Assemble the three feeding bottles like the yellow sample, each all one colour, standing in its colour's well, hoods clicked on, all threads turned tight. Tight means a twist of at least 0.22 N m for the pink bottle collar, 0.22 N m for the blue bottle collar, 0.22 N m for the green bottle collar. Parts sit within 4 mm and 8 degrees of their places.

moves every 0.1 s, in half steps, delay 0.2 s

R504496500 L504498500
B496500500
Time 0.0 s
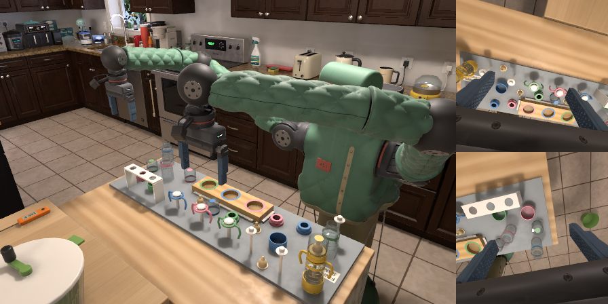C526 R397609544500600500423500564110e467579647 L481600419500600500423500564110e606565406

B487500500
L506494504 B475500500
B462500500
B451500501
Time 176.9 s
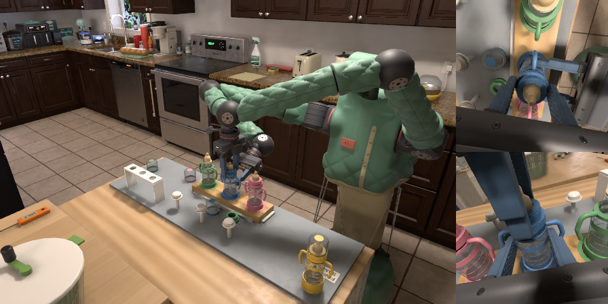C526 R496656502439530427423500564048e476614653 L497647503500600500575500567048e619554491

L504498498501610502500
L504498500501612502500
L503498501501610502500
L503498501499610503500
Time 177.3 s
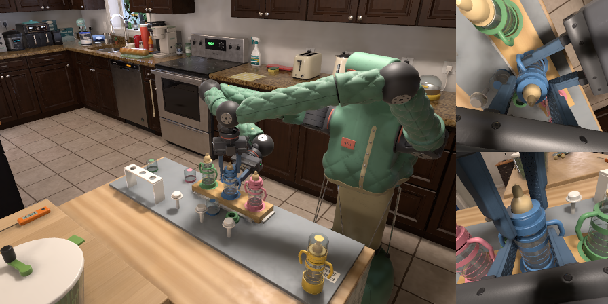C526 R496656502439530427423500564048e476614652 L497647502500600501600500501048e619561481

L503498501499612503500
L503498501500610500500e482554471
L503498501500610500500
L503498501501612502500
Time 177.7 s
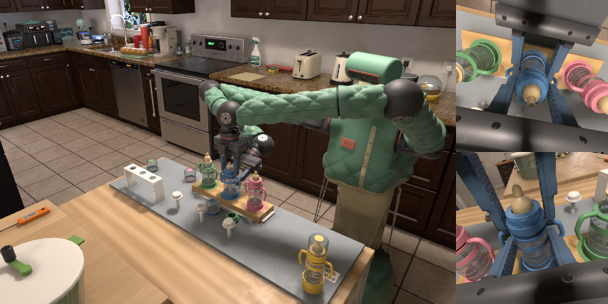C526 R496656502439530427424500564048e477614653 L497647503500600500569500427048e619571471

L503498501501612502500
L503498501500612500500e481552483
L503498501500612500500
L501498502499610503500
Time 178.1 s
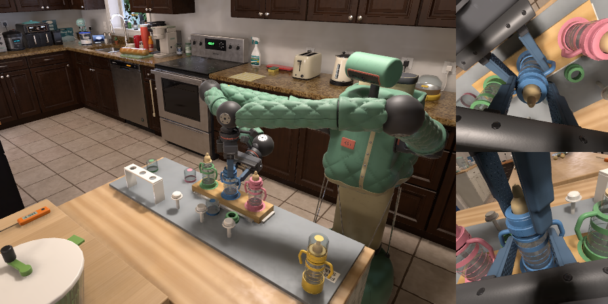C526 R496656502439530427424501565048e476614653 L497647502500600501493501400048e619580465

L503498501499614503500
L503498501498612501500e482546491
L503498501500610500500
L501498502501612502500e482540495
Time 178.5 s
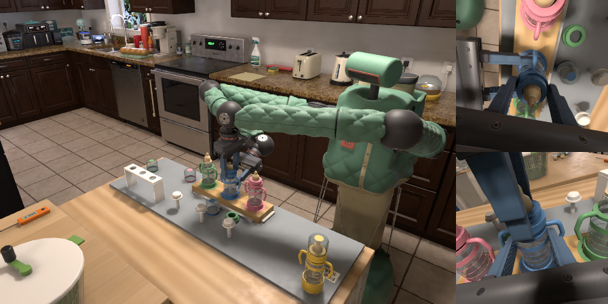C526 R496656502438529427424500564048e476614653 L497647502500600500422500437048e617588461

L503498501501614502500
L504498503499612503500
L504498503499610503500
L503498501501610502500
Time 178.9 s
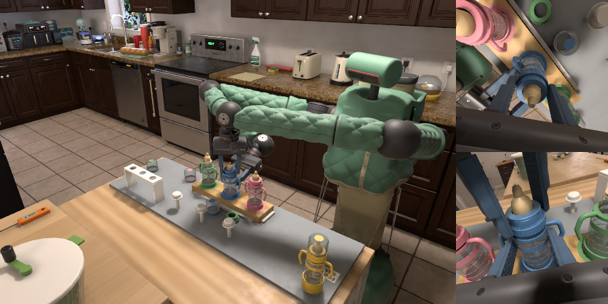C526 R496656502438529427423500564048e477614653 L497648502500600500401500515048e616595458

L503498501500610500500e484536499
L503498501500612500500
L504498503500612500500
L504498503500600500500
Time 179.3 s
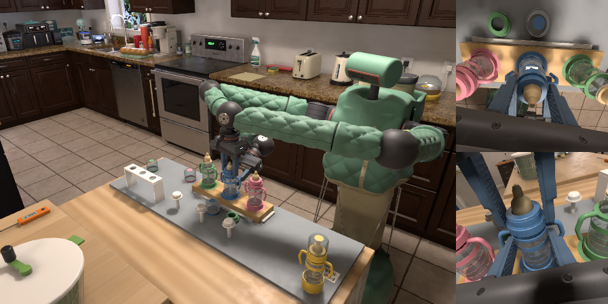C526 R496656502439530427423500564048e477614653 L497648502500600500444500583048e615601456

L503498501500582500500
L503498501500556500500e489516505
L503496501500528500500
hold
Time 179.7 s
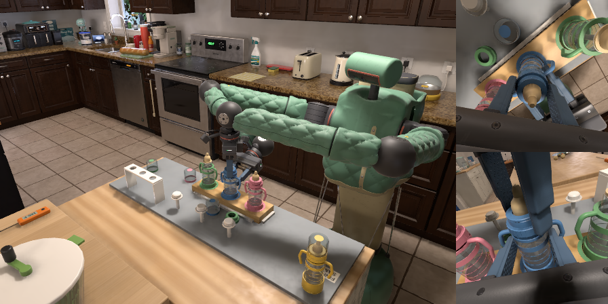C526 R496656502439530427423500564048e477614653 L497648502500600500508500600048e614606455

hold
hold
L504498500501500502512
hold
hold
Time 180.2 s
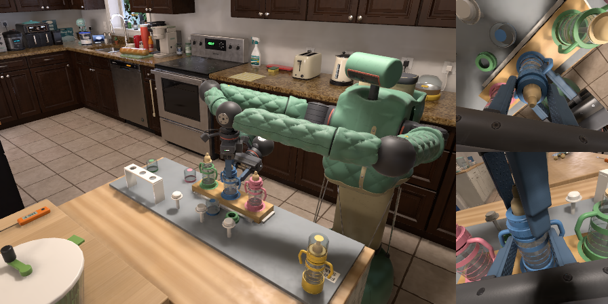C526 R496656502439530427423500564048e477614653 L497648503500600500515500599048e614606455

L503496501
L503496501500474500500
L503496501500432500500
L503496501500402500500
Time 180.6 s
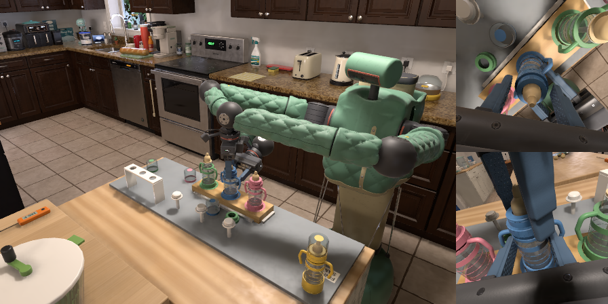C526 R496656502439530427423500564048e477614653 L497648503499600501513499599060e614606455

L503496501500388500500e493484512
L503498501500388500500
L504496500502390499500
L504496500502388499500e495482513
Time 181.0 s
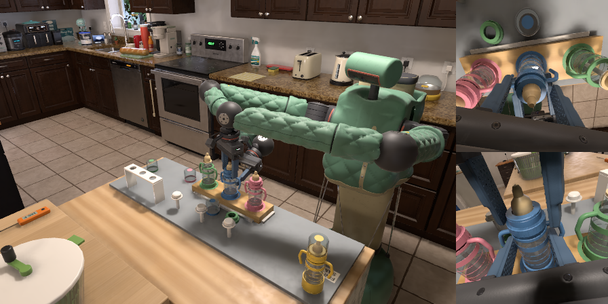C526 R496656502439530427423500564048e477614653 L497648503500600500444500583060e615603456

L502496499500390500500
L503496501500390500500
L503496501500390500500
L504498500500388500500e494478516
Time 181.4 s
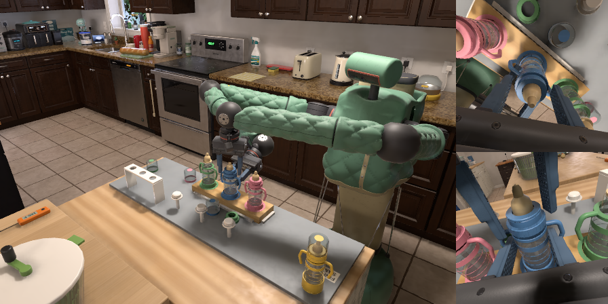C526 R496656502439530427423500564048e477614653 L497648503500600500401500516060e616597458

L504496500500388500500
L503494501501386502500
L503496501501386502500e494476520
L504496498500388500500
